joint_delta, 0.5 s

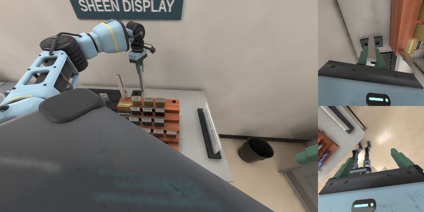R joints 115 56 -79 126 -68 103 -107, 317 -235 344, 0 0 -100, 1 -100 0, 110. L joints 110 55 -99 67 -85 93 -70, 528 476 250, 0 2 -100, -99 -14 0, 20. Torso joints 513. Base. Head 33 47. Camera 85 44 587, 57 38 -73, 55 -83 0

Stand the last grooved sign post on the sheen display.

R500501500500500500500500 L527443541610523544371480 B500500500
